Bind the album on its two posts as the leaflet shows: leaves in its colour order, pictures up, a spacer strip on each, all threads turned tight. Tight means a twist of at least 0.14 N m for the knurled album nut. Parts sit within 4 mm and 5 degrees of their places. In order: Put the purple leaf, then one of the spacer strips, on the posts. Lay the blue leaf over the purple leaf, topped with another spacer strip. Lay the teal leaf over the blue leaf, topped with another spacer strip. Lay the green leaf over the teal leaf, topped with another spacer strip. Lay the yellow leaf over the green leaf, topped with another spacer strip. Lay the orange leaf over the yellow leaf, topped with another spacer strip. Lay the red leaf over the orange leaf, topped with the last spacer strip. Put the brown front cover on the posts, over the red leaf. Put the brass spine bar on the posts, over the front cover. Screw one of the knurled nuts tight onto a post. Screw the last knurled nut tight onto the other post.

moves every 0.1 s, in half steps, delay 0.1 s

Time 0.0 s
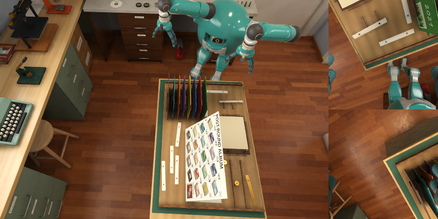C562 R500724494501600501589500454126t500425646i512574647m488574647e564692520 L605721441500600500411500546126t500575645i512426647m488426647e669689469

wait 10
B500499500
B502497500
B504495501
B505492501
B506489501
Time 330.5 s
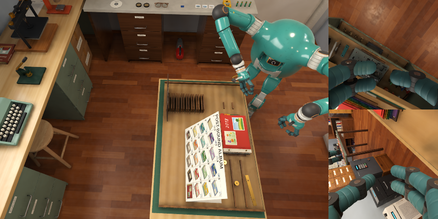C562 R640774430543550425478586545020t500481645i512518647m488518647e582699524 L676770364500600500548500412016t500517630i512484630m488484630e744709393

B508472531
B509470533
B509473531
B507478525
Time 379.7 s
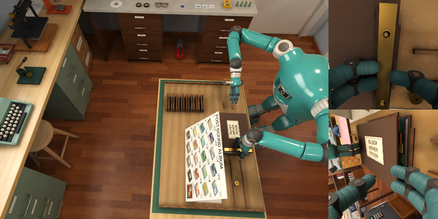C562 R613772414500550414501586550020t500481645i512518647m488518646e625747538 L609788339500600500497500400012t500516630i512487631m488487631e678714313

L500500500t500504500i500496500m500496500
Li500496500m500496500
hold
hold
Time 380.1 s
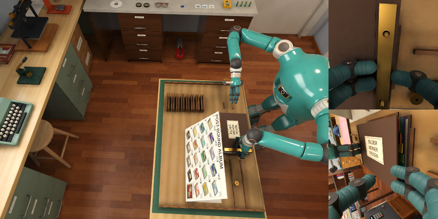C562 R613772414500550414501586550020t500481645i512518647m488518646e625747538 L609788339500600500497500400020t500519630i512483631m488483631e678714313

hold
hold
L500480500
L500460500
L500452500
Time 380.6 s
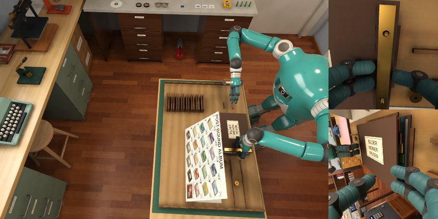C562 R613772414500550414501586550020t500481645i512518647m488518646e625747538 L609784339500600500497500400020t500520630i512482631m488482631e678713313

L500458500
L499474501
L499490501
hold
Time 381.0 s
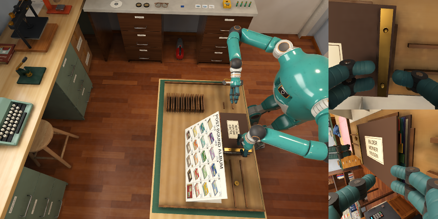C562 R613772414500550414501586550020t500481645i512518647m488518646e625747538 L609778339500600500497500400020t500520630i512482631m488482631e679711313

hold
Lt500502502i500498502m500498502
Lt500513511i500486511m500486511
Lt500533517i500466517m500466517
Lt500545514i500456514m500456514
Lt500540506i500461506m500461506
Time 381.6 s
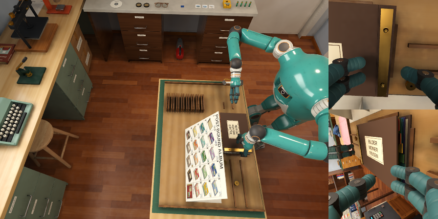C562 R613772414500550414501586550020t500481645i512518647m488518646e625747538 L609778339500600500497500400078t500548647i512453647m488453647e679711313

Lt500526499
Lt500513497i500486498m500486498
hold
Lt500502499
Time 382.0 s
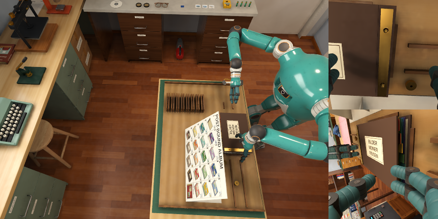C562 R613772414500550414501586550020t500481645i512518647m488518646e625747538 L609778339500600500497500400126t500574646i512428647m488428647e679711313

hold
Lt500489500i500508500m500509500
Lt500487500i500512500m500512500
Lt500488500i500511500m500511500
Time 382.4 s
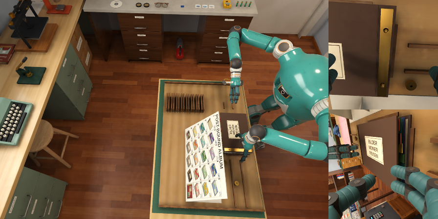C562 R613772414500550414501586550020t500481645i512518647m488518646e625747538 L609778339500600500497500400115t500566646i512434647m488434647e679711313

Lt500492500i500510500m500511500
Lt500494500i500511500m500511500
Lt500494500i500511500m500511500
Lt500494500i500511500m500511500
